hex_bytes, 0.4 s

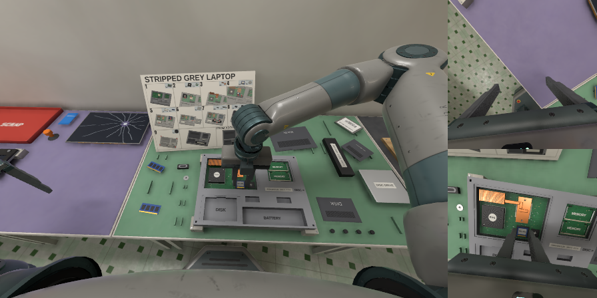R 59 499 255, 0 100 0, 100 0 -3, 33. L -543 433 139, 0 100 0, 52 0 85, 128. Base. Camera 558, 0 78 62, 100 0 0

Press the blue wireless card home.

8017F48577E281A800FFF800800800800800800000800800800
